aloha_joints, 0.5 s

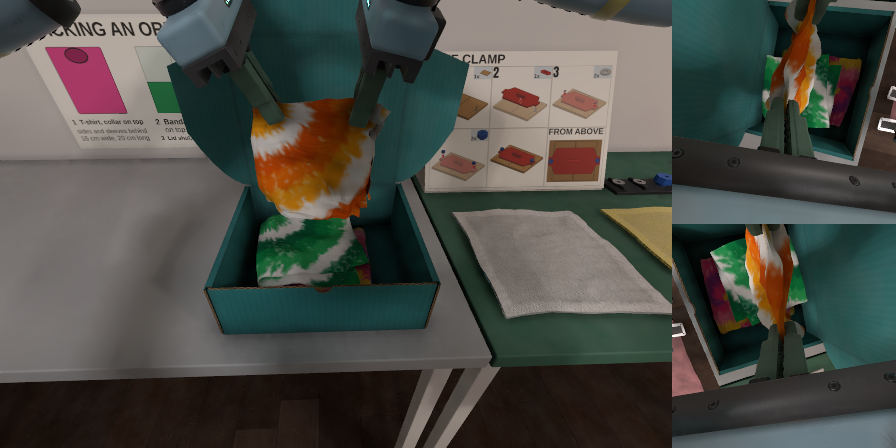R joints 152 16 -84 73 -77 90 -33, 601 -27 258, 28 23 -93, 96 3 29, 3. L joints 143 26 -71 81 99 -89 -33, 601 74 262, 28 -39 -88, -95 -2 -30, 3. Torso joints 258. Base. Head 0 38. Camera 245 0 371, 79 0 -61, 0 -100 0
[2.497, 0.458, -1.242, 1.410, 1.735, -1.557, -0.575, 0.03, 2.648, 0.277, -1.458, 1.269, -1.346, 1.565, -0.583, 0.03, 0.258, 0.000, 0.000, 0.000, 0.000, 0.662]

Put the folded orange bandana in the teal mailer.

[2.435, 0.499, -1.282, 1.440, 1.623, -1.433, -0.631, 0.00, 2.593, 0.259, -1.503, 1.270, -1.471, 1.432, -0.606, 0.00, 0.257, 0.000, 0.000, 0.000, 0.000, 0.662]
